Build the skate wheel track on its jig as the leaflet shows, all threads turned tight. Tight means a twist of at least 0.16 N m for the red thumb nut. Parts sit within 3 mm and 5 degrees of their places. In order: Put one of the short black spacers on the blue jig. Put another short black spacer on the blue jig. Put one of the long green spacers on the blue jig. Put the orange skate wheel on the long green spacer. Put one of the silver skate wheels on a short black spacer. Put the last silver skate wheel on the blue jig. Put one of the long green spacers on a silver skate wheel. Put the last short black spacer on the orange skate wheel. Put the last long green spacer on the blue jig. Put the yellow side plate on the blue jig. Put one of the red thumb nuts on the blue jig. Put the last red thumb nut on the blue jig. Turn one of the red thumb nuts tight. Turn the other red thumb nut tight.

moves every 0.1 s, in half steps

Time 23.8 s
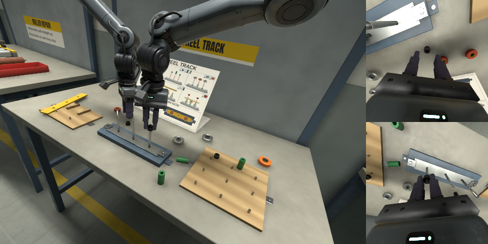C529 R483577367500600500400500497018e547478343 L452591410500600500448500585038e397472422

R500564500 L500530498
R500566500e485526495 L498538500
R500560500e485522499 L500538500500500500490
R500544500 L500530500
R500528500 L500522500
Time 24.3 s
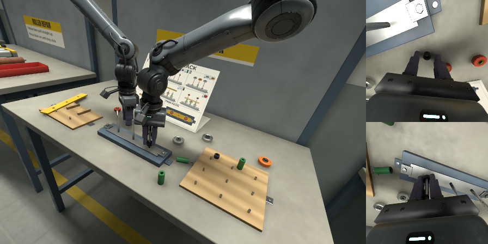C529 R483592367500600500400500497018e543485341 L451600410500600500448500585033e399478419

R500514500
L500502500
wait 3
L500500500
hold
hold
R500500500500500500514 L500500500500500500472
hold
hold
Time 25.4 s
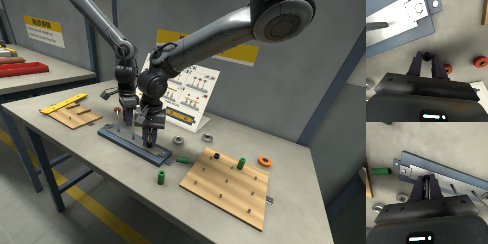C529 R483593367500600500400500497018e542486341 L451601410500600500448500585028e399478418

hold
hold
hold
R500488500500500500506 L500488498
R500464500 L500468498
